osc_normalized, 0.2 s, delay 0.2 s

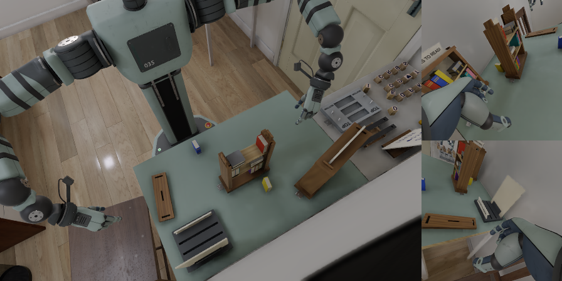R 441 -363 140, -18 25 -95, 81 58 0, 38, tips 13 5 105, 13 74 105, 5 37 62, -8 34 56. L 439 357 143, -17 -25 -95, -82 58 0, 38, tips 13 -5 105, 13 -73 105, 5 -37 62, -8 -34 55. Base. Camera 745 -86 891, -44 14 -89, 47 88 -9

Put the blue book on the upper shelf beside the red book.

[0.001, 0.003, 0.001, 0.000, 0.000, 0.000, 0.06, 0.000, 0.000, 0.000, 0.000, 0.000, 0.000, 0.000, 0.000, 0.000, 0.000, 0.000, 0.000, 0.001, 0.003, -0.002, 0.000, 0.000, 0.000, 0.05, 0.000, 0.000, 0.000, 0.000, 0.000, 0.000, 0.000, 0.000, 0.000, 0.000, 0.000, 0.000, -0.001, -0.145, 0.001]
